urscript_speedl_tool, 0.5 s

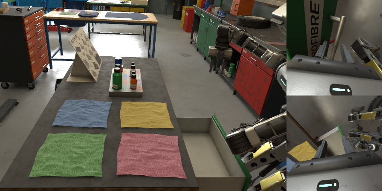R 410 440 1182, 0 100 0, 97 0 -24, 48. L 492 782 919, -52 86 -3, 86 52 4, 44. Base. Camera 1474, 3 46 89, 100 -6 0

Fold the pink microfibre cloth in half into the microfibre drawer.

speedl(in_tool([0.000, 0.000, 0.000, 0.00, 0.00, 0.00]), a=5) # right
rq_move(144) # right
speedl(in_tool([0.032, -0.045, -0.077, -0.12, 0.00, 0.00]), a=5) # left
rq_move(152) # left
set_base([0.000, 0.000, 0.000])
